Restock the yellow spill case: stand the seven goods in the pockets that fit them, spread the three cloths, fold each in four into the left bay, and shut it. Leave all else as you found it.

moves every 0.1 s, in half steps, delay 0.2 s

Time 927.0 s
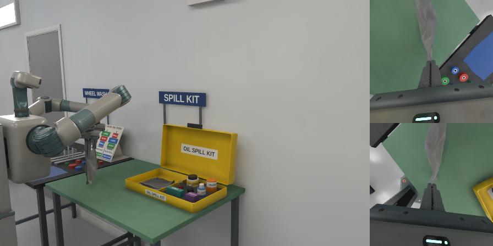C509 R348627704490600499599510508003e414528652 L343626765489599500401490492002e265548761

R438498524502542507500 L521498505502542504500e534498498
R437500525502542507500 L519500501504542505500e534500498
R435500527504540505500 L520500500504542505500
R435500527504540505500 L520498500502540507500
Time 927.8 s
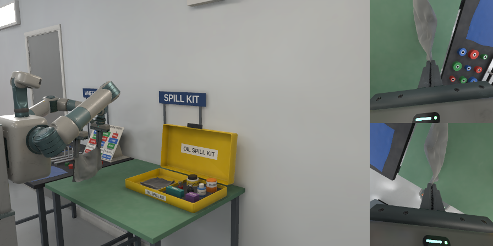C509 R327627713486599507591516462003e398523660 L349626767485599507409483537002e275547760

R438500527504540505500 L521500498504542505500
R451506519504536505500 L525506493502536507500e536500494
R471516506504528508500 L528516486502528507500
R499530487506518509500 L536530474505518506500
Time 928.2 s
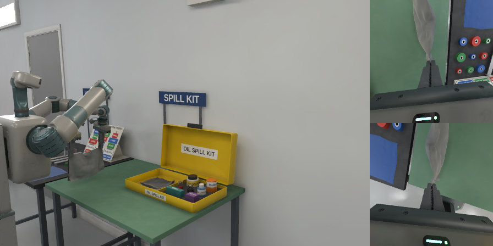C509 R317628719485598511579519442003e387521664 L352627768484598513421480557002e278547760

R524544471507510510500 L542544466508508509500
R542552459508504509500 L545552459508504509500
R547554453508500509500 L548556456508502509500
R548554451507500508500e539506487 L549554454507500508500
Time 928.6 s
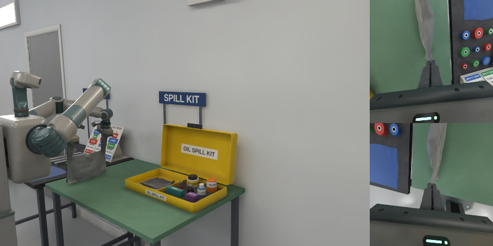C509 R317633717482597516572524435003e385519664 L358632764481597517428475564002e286548758

R547554453507500508500e553522489 L549554454507500508500
R548554451505500506500e563536492 L550554452506500505500
R551552451504500505500e579552491 L550554452506500505500
R552552449502500504500e577552490 L553554452505500504500
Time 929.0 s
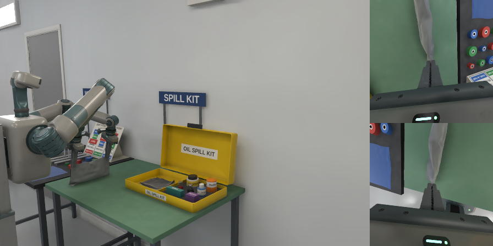C509 R325642710477595520571530436003e390519661 L366641757477595521429469563002e299553755

R552552449503500502500 L551552451
R551554451503500502500 L551552451503500502500
R550554450503500502500 L551552451503500502500e578538461
R551554451502500504500 L551552451505500504500
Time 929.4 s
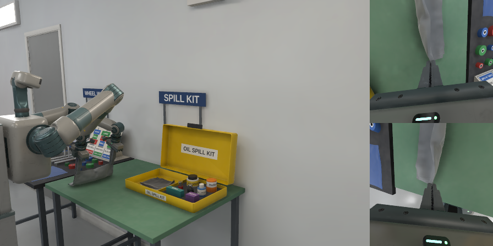C509 R334651702475594522570533437003e402527660 L375651749474594523430466563002e312559751

R551552451504500505500 L553552452
R550548452 L549548454503502502500
R545544456e582580459 L545544459
R538540461 L539540464
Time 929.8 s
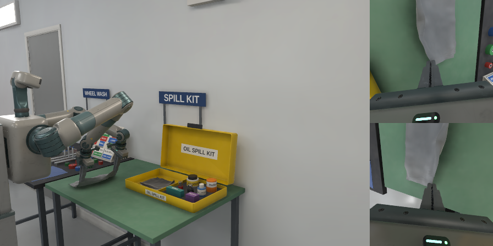C509 R342660695473593524569536437003e415537656 L383660742472593525430463562002e323564745

R534538463e568572458 L535538466
R534536468e561570458 L534536468
R534534468e554566458 L531534468
R527530473e544550463 L529528471
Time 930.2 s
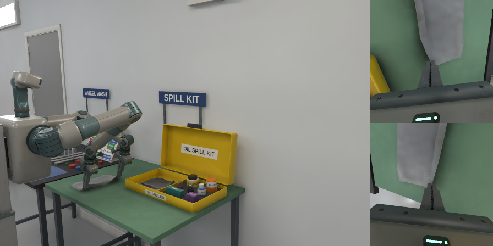C509 R349667688472593524569537438003e427549649 L390667736472593525431462562002e331571739

R521522478e531540471 L521520478
R511512486e519526481
Re510512490 L502504494
hold
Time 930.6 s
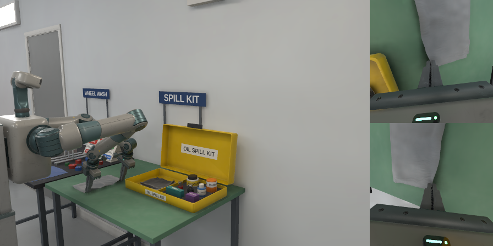C509 R354672684472593524569537438003e435559643 L395671731472593525431462562002e337575734

L498500499
hold
hold
hold
hold
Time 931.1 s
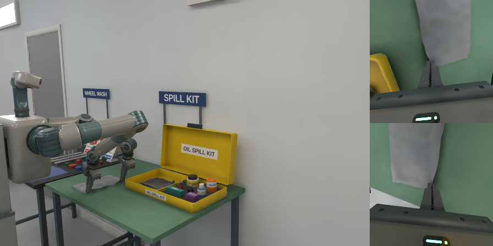C509 R354672683473593524569536438003e436560641 L395672731472593525431463562002e337576733

R497500500 L497498500
R496500502
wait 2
R498498499
R498498499502500501500
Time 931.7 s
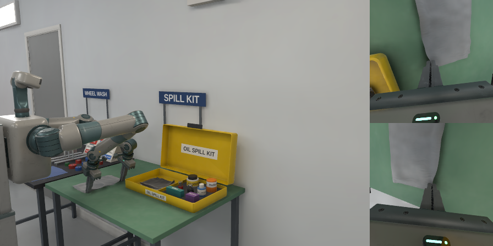C509 R354673684473593524569536438003e436561642 L395672731472593525431463562002e337576733

hold
R498498499500500500516 L497496498502500501516
hold
hold
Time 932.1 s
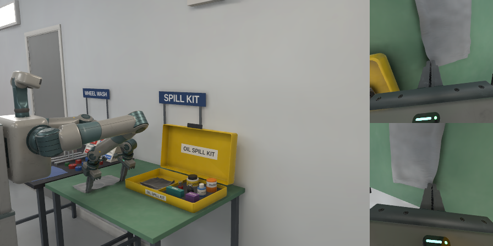C509 R354672684472593524569537438003e436561641 L395672731472593525431463562002e337576734

L497498500
hold
hold
hold
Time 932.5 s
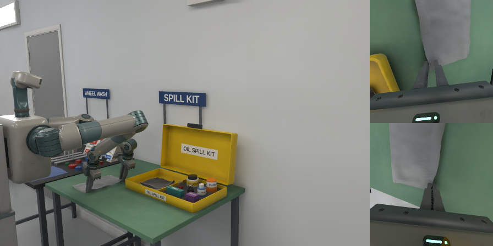C509 R354672684472593524569537438003e436561642 L395672731472592526431462562018e338576733

hold
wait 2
R501492496e497486500 L501490496498500499500
R503482492 L505480494
R508464489498500496500e504468488 L508462489497498498500
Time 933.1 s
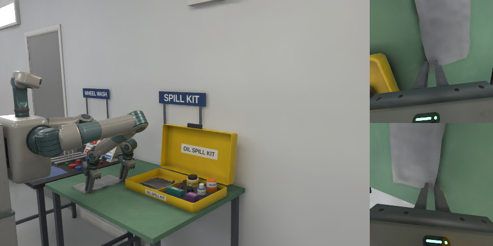C509 R354672684472593524569537438018e436561642 L395672731472592526431462562018e338576733

R513448485496498495503e508458479 L511448486496498495503
R515446486498492493500e504448481 L502444487494492491500
R514452491499486492503 L490452493491486488503
R513464499498478489500 L473466500489476484500
